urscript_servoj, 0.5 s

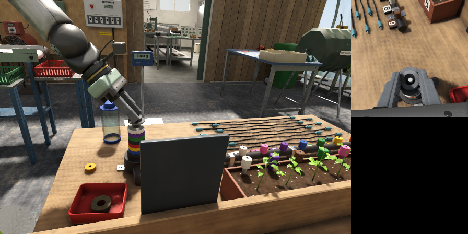R joints 30 38 10 101 34 0 -43, 665 -243 172, 63 -17 -76, -26 -97 0, 27. Torso joints 523. Camera 638 -741 397, 24 87 -42, 97 -24 6
servoj([0.5283, 0.6692, 0.1709, 1.7709, 0.5908, 0.0059, -0.7581])
rq_move(192)
set_torso([0.523])

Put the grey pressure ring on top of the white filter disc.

servoj([0.5639, 0.7024, 0.2179, 1.7769, 0.5732, -0.0383, -0.7666])
rq_move(206)
